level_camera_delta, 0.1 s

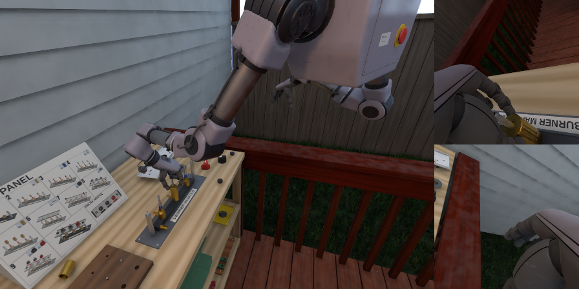R 313 400 1112, 0 100 0, -64 0 77, 96, tips 15 -12 123, 26 105 124, 5 106 125, -16 106 122, -40 102 103. L -202 585 714, 0 100 0, -96 0 -29, 17, tips 18 -24 125, 22 -66 125, 5 -45 63, -12 -43 56, -28 -40 51. Base. Camera 686, -2 49 87, 100 4 0

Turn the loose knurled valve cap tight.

R500500500t500500500 L500498500500500500501t500501500i500499500m500501501r500500500l500501501 B500500500
